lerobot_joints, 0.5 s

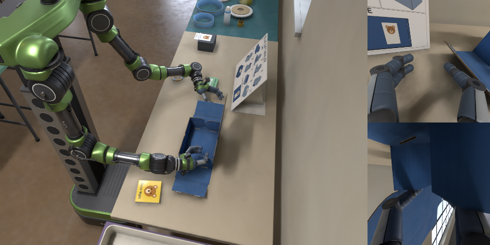R joints 1 -5 94 57 -18 -164, 608 -90 80, 55 78 -30, -83 55 -8, 22, tips 0 -21 146, 12 19 146, -12 18 146. L joints 32 18 59 75 -97 3, 640 322 32, 83 -42 -36, -42 -90 8, 61, tips 0 40 146, 12 -38 147, -12 -38 147. Torso joints 582. Base. Camera 671 -911 1243, -12 64 -75, 99 17 -1
{"right_j1.pos": 0.8, "right_j2.pos": -4.9, "right_j3.pos": 93.7, "right_j4.pos": 57.3, "right_j5.pos": -17.6, "right_j6.pos": -163.8, "right_grip.pos": 18, "right_thumb_x.pos": 0.0, "right_thumb_y.pos": -20.8, "right_thumb_z.pos": 145.6, "right_index_x.pos": 11.5, "right_index_y.pos": 18.7, "right_index_z.pos": 146.5, "right_middle_x.pos": -11.5, "right_middle_y.pos": 18.3, "right_middle_z.pos": 146.3, "left_j1.pos": 32.5, "left_j2.pos": 18.3, "left_j3.pos": 59.1, "left_j4.pos": 74.9, "left_j5.pos": -96.9, "left_j6.pos": 2.9, "left_grip.pos": 48, "left_thumb_x.pos": 0.0, "left_thumb_y.pos": 39.7, "left_thumb_z.pos": 145.5, "left_index_x.pos": 11.5, "left_index_y.pos": -38.5, "left_index_z.pos": 146.8, "left_middle_x.pos": -11.5, "left_middle_y.pos": -38.5, "left_middle_z.pos": 146.8, "t1.pos": 581.9, "forward.pos": 0.0, "left.pos": 0.0, "turn_left.pos": 0.0}

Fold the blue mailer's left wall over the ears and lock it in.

{"right_j1.pos": 0.8, "right_j2.pos": -4.5, "right_j3.pos": 92.3, "right_j4.pos": 59.4, "right_j5.pos": -17.6, "right_j6.pos": -165.5, "right_grip.pos": 19, "right_thumb_x.pos": 0.0, "right_thumb_y.pos": -22.8, "right_thumb_z.pos": 146.6, "right_index_x.pos": 11.5, "right_index_y.pos": 18.7, "right_index_z.pos": 147.4, "right_middle_x.pos": -11.5, "right_middle_y.pos": 18.4, "right_middle_z.pos": 146.3, "left_j1.pos": 25.4, "left_j2.pos": 11.7, "left_j3.pos": 64.8, "left_j4.pos": 104.8, "left_j5.pos": -89.3, "left_j6.pos": 52.3, "left_grip.pos": 49, "left_thumb_x.pos": 0.0, "left_thumb_y.pos": 40.1, "left_thumb_z.pos": 145.6, "left_index_x.pos": 11.5, "left_index_y.pos": -39.0, "left_index_z.pos": 146.8, "left_middle_x.pos": -11.5, "left_middle_y.pos": -39.0, "left_middle_z.pos": 146.8, "t1.pos": 581.4, "forward.pos": 0.0, "left.pos": 0.2, "turn_left.pos": 0.0}
